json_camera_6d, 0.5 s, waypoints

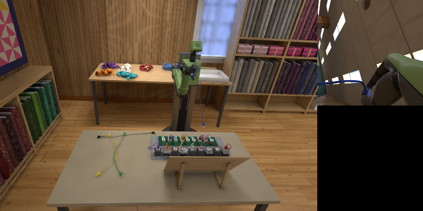R 262 -236 1426, -30 54 -79, 61 -53 -59, 6, tips 16 31 124, 17 59 125, 7 45 63, -10 43 56. Base. Camera 1801, 6 -88 -47
{"arm": {"position": [0.262, -0.236, 1.426], "rotation": [0.736, 0.655, 0.171, 0.609, -0.529, -0.591], "gripper": 0.006, "thumb": [0.016, 0.031, 0.124], "index": [0.017, 0.059, 0.125], "middle": [0.007, 0.045, 0.063], "ring": [-0.010, 0.043, 0.056]}, "base": [0.000, 0.000, 0.000]}

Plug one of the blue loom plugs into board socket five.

{"arm": {"position": [0.263, -0.236, 1.426], "rotation": [0.736, 0.656, 0.169, 0.608, -0.529, -0.592], "gripper": 0.000, "thumb": [0.018, 0.044, 0.120], "index": [0.018, 0.048, 0.121], "middle": [0.007, 0.045, 0.063], "ring": [-0.010, 0.042, 0.056]}, "base": [-0.003, 0.000, 0.325]}
